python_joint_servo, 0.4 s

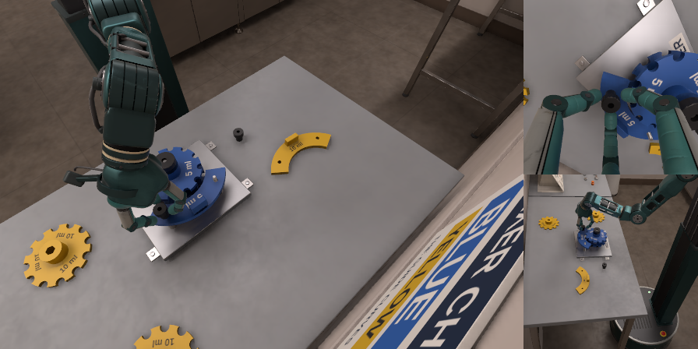R joints 19 23 81 -30 -78 -131, 507 -207 98, -1 1 -100, -35 94 1, 30, tips 0 -23 153, 22 12 153, -20 11 153. Torso joints 825. Base. Camera 811 -195 575, -42 32 -85, 65 76 -3
arm.servo_j([0.339, 0.403, 1.415, -0.525, -1.365, -2.281])
arm.gripper.move(0.030)
arm.move_thumb(0.000, -0.023, 0.153)
arm.move_index(0.022, 0.012, 0.153)
arm.move_middle(-0.020, 0.011, 0.153)
torso.move(0.825)
base.move(0.000, 0.000, 0.000)

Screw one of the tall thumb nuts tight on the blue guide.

arm.servo_j([0.410, 0.336, 1.520, -0.206, -1.187, -2.828])
arm.gripper.move(0.006)
arm.move_thumb(0.000, -0.010, 0.148)
arm.move_index(0.006, 0.004, 0.146)
arm.move_middle(-0.005, 0.003, 0.146)
